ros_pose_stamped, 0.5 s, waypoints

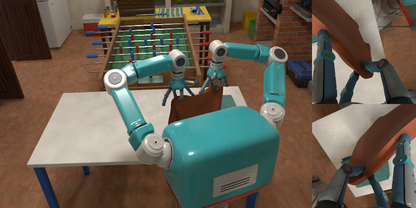R 356 -180 296, 0 1 -100, 100 10 0, 2, tips 0 -4 121, 84 0 118, 0 11 121, -75 0 122. L 335 29 298, -1 0 -100, -100 -10 1, 2, tips 0 4 119, 84 0 118, 0 -12 123, -76 0 121. Base. Camera -721 479 1055, 79 -25 -56, -34 -94 -5
right_pose: {position: {x: 0.3560, y: -0.1800, z: 0.2962}, orientation: {x: -0.673, y: -0.740, z: -0.005, w: 0.003}}
right_gripper: {position: 0.0023}
right_thumb: {thumb_x: 0.0000, thumb_y: -0.0045, thumb_z: 0.1213}
right_index: {index_x: 0.0836, index_y: 0.0000, index_z: 0.1185}
right_middle: {middle_x: 0.0000, middle_y: 0.0112, middle_z: 0.1208}
right_ring: {ring_x: -0.0752, ring_y: 0.0000, ring_z: 0.1218}
left_pose: {position: {x: 0.3348, y: 0.0288, z: 0.2983}, orientation: {x: 0.740, y: -0.672, z: -0.004, w: 0.003}}
left_gripper: {position: 0.0021}
left_thumb: {thumb_x: 0.0000, thumb_y: 0.0035, thumb_z: 0.1185}
left_index: {index_x: 0.0836, index_y: 0.0000, index_z: 0.1185}
left_middle: {middle_x: 0.0000, middle_y: -0.0120, middle_z: 0.1228}
left_ring: {ring_x: -0.0756, ring_y: 0.0000, ring_z: 0.1214}
base: {forward: 0.0000, left: 0.0000, turn_left: 0.000}

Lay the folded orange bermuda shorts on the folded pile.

right_pose: {position: {x: 0.3626, y: -0.1778, z: 0.2956}, orientation: {x: -0.673, y: -0.740, z: -0.003, w: 0.003}}
right_gripper: {position: 0.0000}
right_thumb: {thumb_x: 0.0000, thumb_y: 0.0245, thumb_z: 0.0942}
right_index: {index_x: 0.0848, index_y: 0.0000, index_z: 0.1175}
right_middle: {middle_x: 0.0000, middle_y: -0.0277, middle_z: 0.0818}
right_ring: {ring_x: -0.0756, ring_y: 0.0000, ring_z: 0.1215}
left_pose: {position: {x: 0.3404, y: 0.0323, z: 0.2973}, orientation: {x: 0.741, y: -0.672, z: -0.005, w: 0.006}}
left_gripper: {position: 0.0000}
left_thumb: {thumb_x: 0.0000, thumb_y: -0.0202, thumb_z: 0.0962}
left_index: {index_x: 0.0847, index_y: 0.0000, index_z: 0.1176}
left_middle: {middle_x: 0.0000, middle_y: 0.0297, middle_z: 0.0787}
left_ring: {ring_x: -0.0759, ring_y: 0.0000, ring_z: 0.1213}
base: {forward: 0.0169, left: 0.0007, turn_left: -0.062}
